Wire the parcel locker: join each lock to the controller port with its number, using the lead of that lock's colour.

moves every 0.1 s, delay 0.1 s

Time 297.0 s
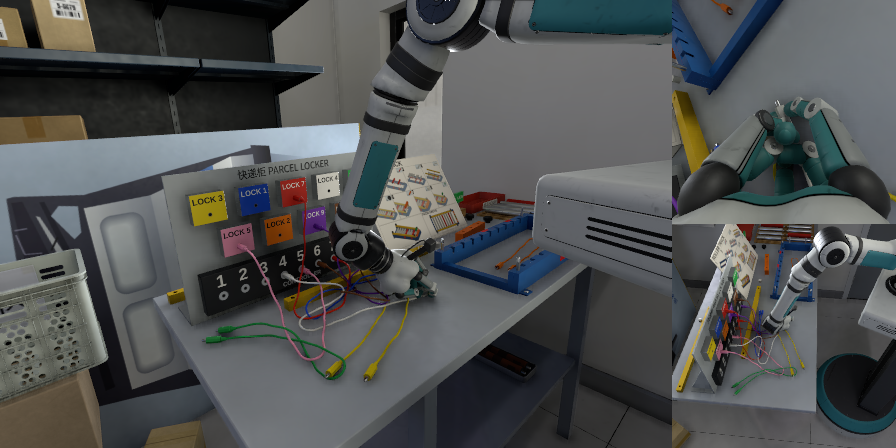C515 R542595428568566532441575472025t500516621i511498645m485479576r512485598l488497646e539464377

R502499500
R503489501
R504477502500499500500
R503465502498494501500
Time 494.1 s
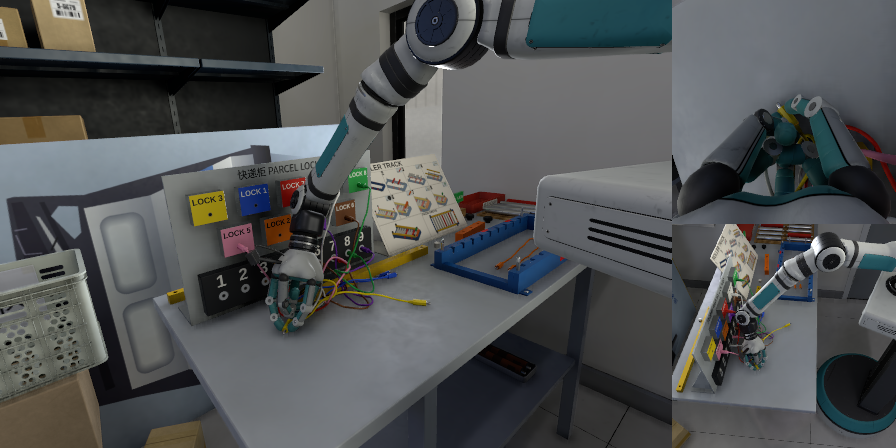C515 R467594401478588457541548577025t500517620i514496647m485479574r512485597l491499644e539470380

hold
R502489499
R502477499500501500500
R503471500497508503500
R505473499493516505500
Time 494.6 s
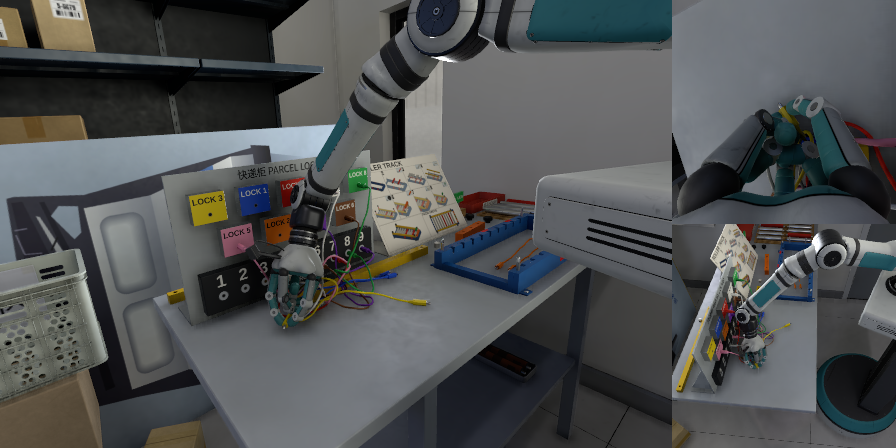C515 R467588401476587457543549576025t500516621i515499647m485479574r512485597l492499644e541463379

R506477499490522505500
R506482498489526506500
R506484497489528505500
R506485497489529504500
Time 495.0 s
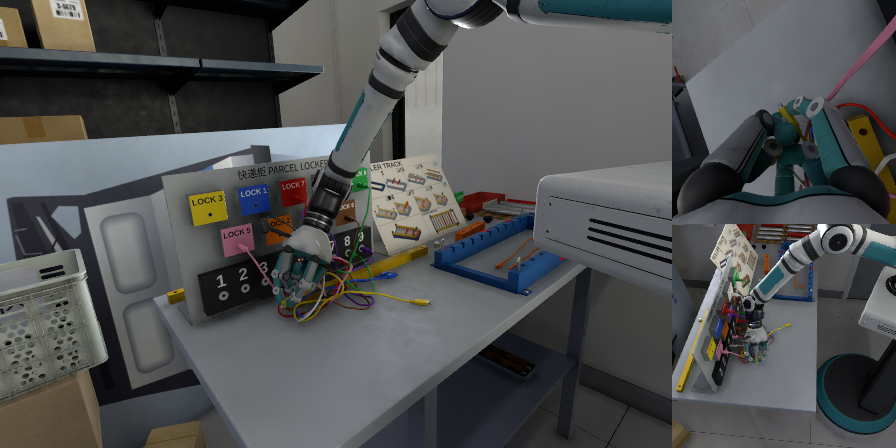C515 R468580400457579457559561554025t500516620i515499647m485479574r512485597l492499644e546455380

R506485496490529503500
R507486496490529503500
R507485496491529502500
R506485497491530501500
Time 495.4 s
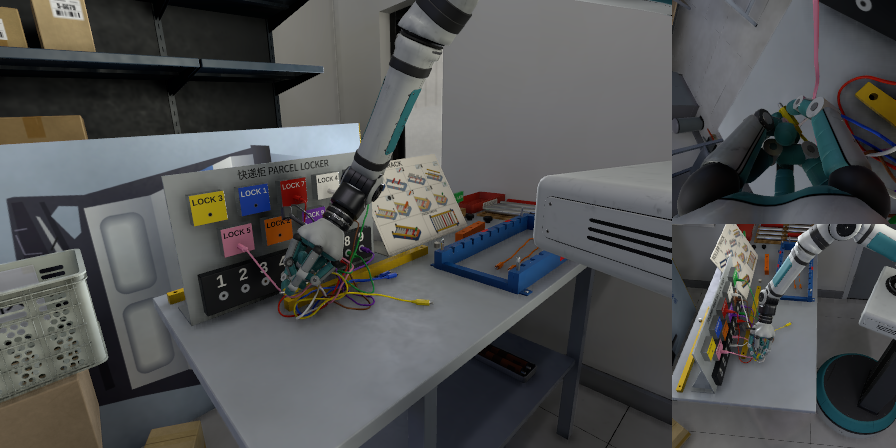C515 R470573400437571468571569513025t500516621i515499647m485479574r512485597l492499644e551445379

R505485499491530500500
R506486502492530500500
R505488506493530499500
R503492509493530499500
